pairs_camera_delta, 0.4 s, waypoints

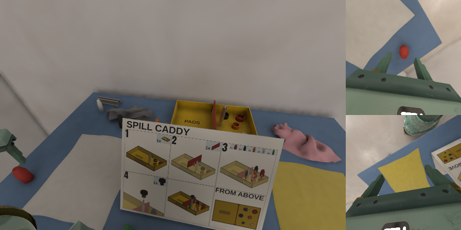R 379 242 226, 0 75 66, -90 -29 33, 110. L -521 155 496, -2 76 66, -91 26 -32, 61. Base. Head 26 41. Camera 562, 0 -75 -66

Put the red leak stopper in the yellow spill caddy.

R: position x=+0 y=+0 z=-1 rotation rx=+0.1 ry=+0.0 rz=+0.0 | L: position x=-9 y=+35 z=+41 rotation rx=+0.1 ry=-0.1 rz=+0.1 | base forward=+0 left=+0 turn_left=+0.0 | head pan=-0.1 tilt=+0.0
